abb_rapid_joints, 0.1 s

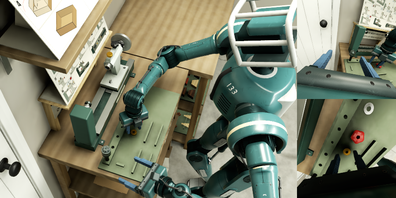R joints 56 10 -68 86 55 -100 -52, 447 -1 54, 0 1 -100, -88 -47 -1, 42. L joints -30 80 3 131 -16 -10 -97, 445 257 196, 83 -49 -26, -51 -86 -1, 86. Torso joints 451. Base. Camera 406 776 1324, -1 -59 -80, -100 -3 4
T_ROB_R: MoveAbsJ [56.3,10.5,-68.5,86.0,55.3,-99.6,-52.2], vmax, fine, tool0;
T_ROB_R: g_MoveTo 41.9;
T_ROB_L: MoveAbsJ [-29.8,80.2,3.4,130.8,-16.2,-10.1,-96.6], vmax, fine, tool0;
T_ROB_L: g_MoveTo 85.9;
Set_torso [451.0];
Set_base [0.0,0.0,0.0];

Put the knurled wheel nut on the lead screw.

T_ROB_R: MoveAbsJ [55.8,10.6,-68.7,85.7,54.9,-98.8,-52.4], vmax, fine, tool0;
T_ROB_L: MoveAbsJ [-29.7,80.2,3.3,130.8,-16.2,-10.2,-96.6], vmax, fine, tool0;
